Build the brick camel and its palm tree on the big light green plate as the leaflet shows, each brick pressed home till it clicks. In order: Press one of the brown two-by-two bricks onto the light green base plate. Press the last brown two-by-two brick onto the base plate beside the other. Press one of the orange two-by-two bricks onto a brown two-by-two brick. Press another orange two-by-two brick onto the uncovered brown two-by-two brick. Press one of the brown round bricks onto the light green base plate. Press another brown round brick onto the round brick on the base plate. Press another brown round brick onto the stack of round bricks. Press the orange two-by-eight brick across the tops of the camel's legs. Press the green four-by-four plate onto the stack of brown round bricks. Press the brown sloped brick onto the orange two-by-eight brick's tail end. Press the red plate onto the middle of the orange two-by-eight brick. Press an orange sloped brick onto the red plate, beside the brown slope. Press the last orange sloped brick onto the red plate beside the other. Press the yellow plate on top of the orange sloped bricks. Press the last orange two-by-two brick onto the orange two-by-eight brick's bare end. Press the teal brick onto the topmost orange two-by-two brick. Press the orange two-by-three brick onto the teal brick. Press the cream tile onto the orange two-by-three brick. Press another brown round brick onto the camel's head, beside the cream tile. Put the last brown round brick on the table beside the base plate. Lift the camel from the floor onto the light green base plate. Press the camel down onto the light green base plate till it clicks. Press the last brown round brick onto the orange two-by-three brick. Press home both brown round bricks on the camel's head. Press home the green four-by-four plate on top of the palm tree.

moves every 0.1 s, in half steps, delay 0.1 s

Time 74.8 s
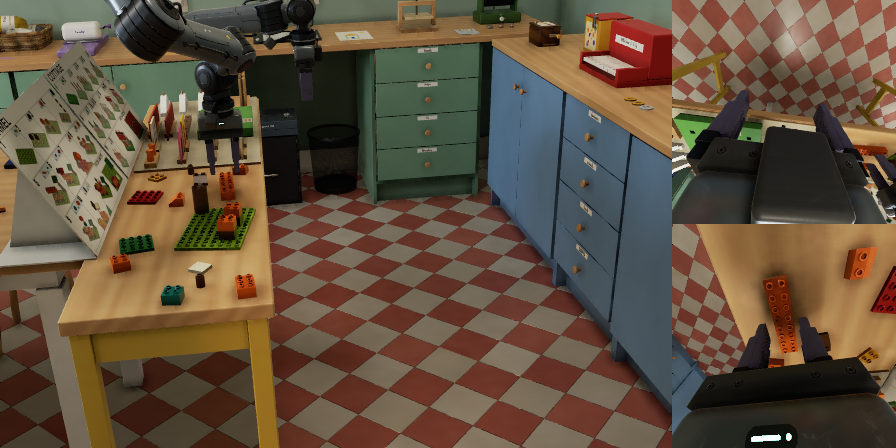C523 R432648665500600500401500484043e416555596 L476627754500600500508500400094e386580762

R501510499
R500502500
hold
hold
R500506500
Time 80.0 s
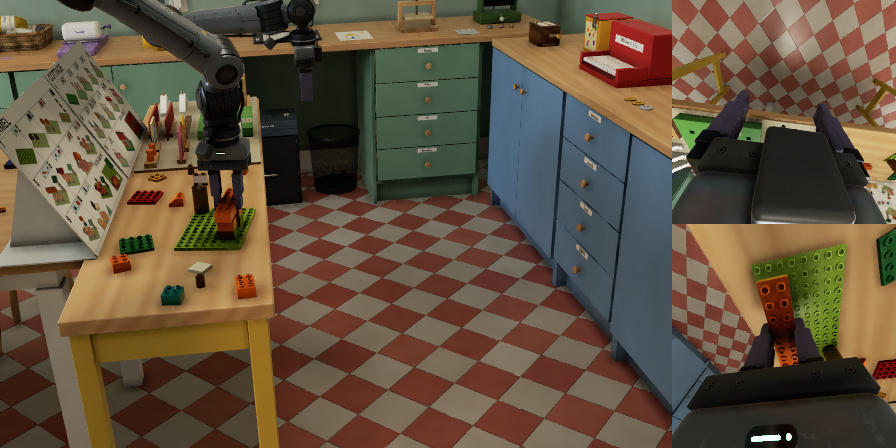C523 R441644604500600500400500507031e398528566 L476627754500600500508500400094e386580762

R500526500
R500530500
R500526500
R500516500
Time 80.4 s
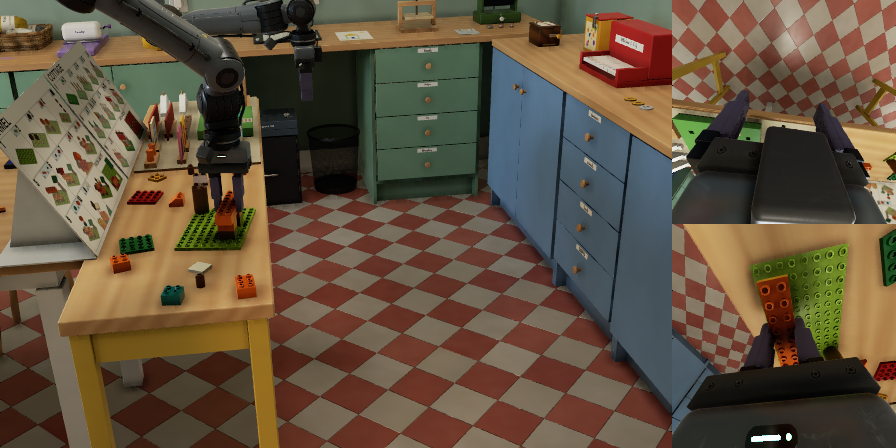C523 R441645604499600500400499507031e398529566 L476627753500600500508500400094e386580762

R499506501
R500502500
hold
R500502500
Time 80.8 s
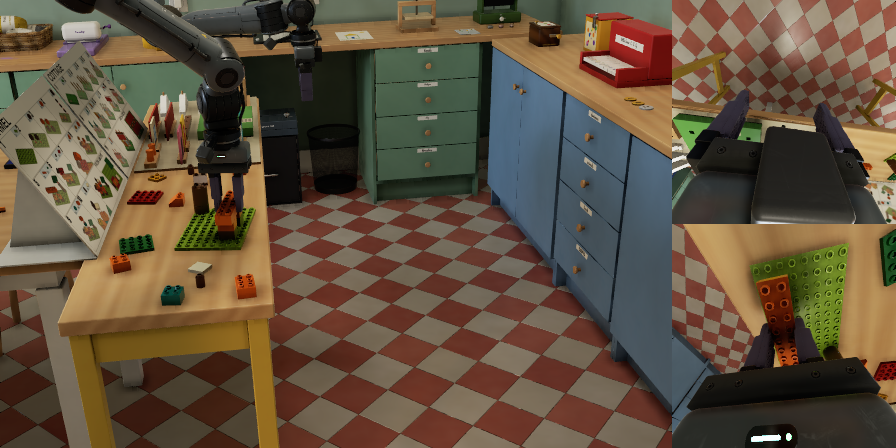C523 R441645604499600500400499507031e398528566 L476627754500600500508500400094e386580762

hold
R500502500500502500510
R500502500500502500509
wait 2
R499500501
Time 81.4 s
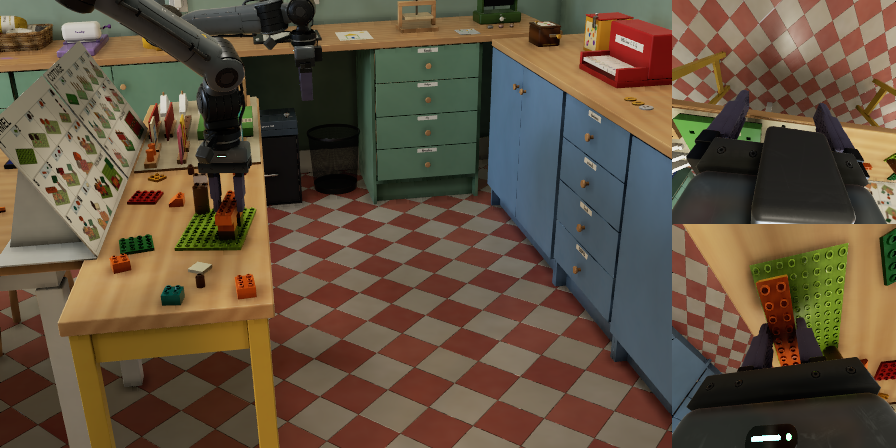C523 R441645604499600500400499508041e398528566 L476627754500600500508500400094e386580762

R500486500
R501470499
R501454499
R497446500500498500500
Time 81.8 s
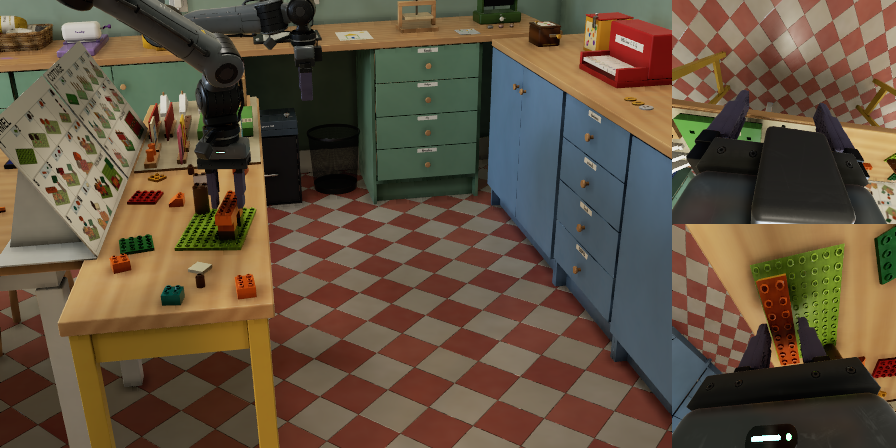C523 R441641604500600500400500508040e397525565 L476627754500600500508500400094e386580762

R484458496500496500500
R466478492500492500535
R439500485500486500500
R419514479500482500500
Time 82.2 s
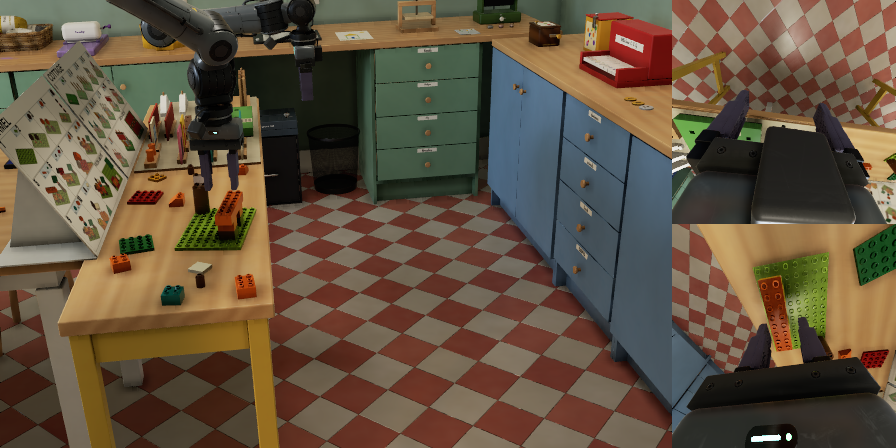C523 R437633603500600500400500504040e394520562 L476627754500600500508500400094e386580762

R408522476500480500500
R405528476500478500500
R404532475500478500500
R407534475501478501500
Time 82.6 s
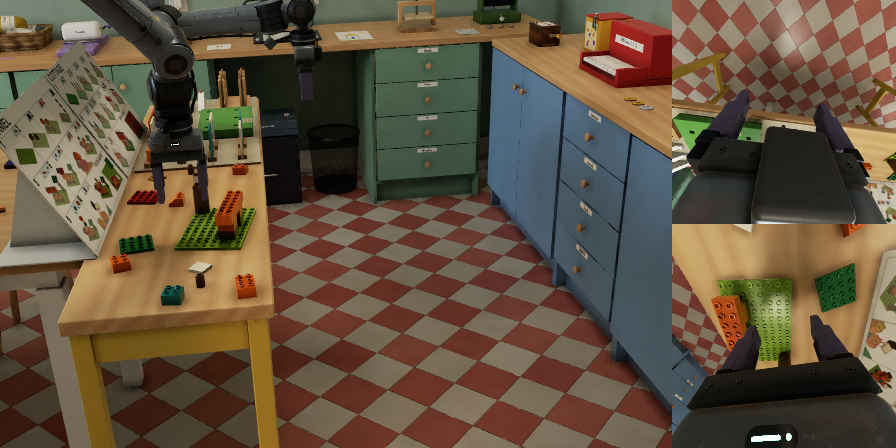C523 R418638598500600499401500489075e385513559 L476627754500600500508500400094e386580762

R415536478503480500500
R429538481501484499500
R453534488500490500500
R477526494500496500500
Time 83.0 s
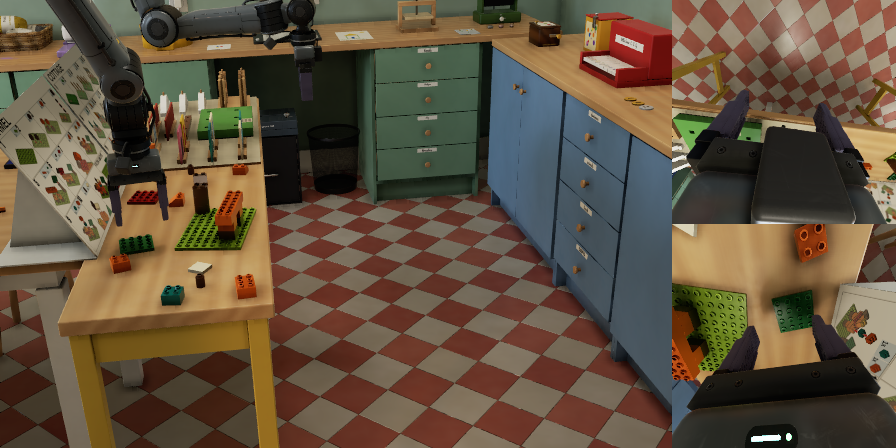C523 R399646593500600500404500474075e381511558 L476627754500600500508500400094e386580762

R494514500
R497504500
hold
hold
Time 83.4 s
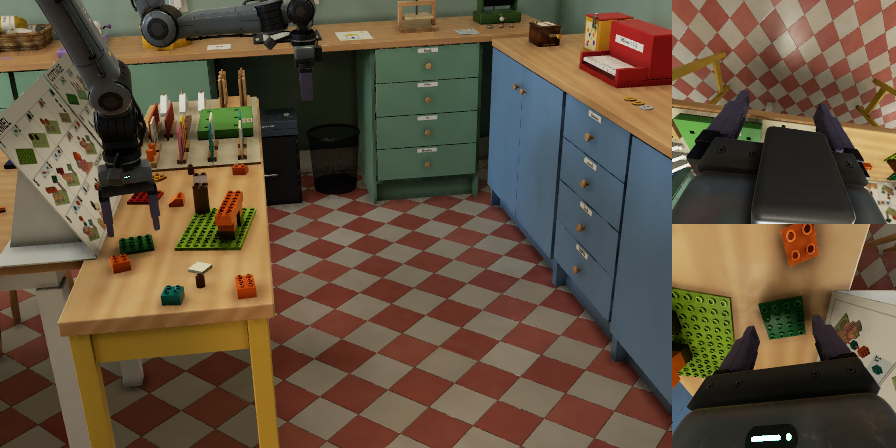C523 R396650593500600500404500472075e381513558 L476627754500600500508500400094e386580762

R500506500
R500514500
R500526500
R500534500
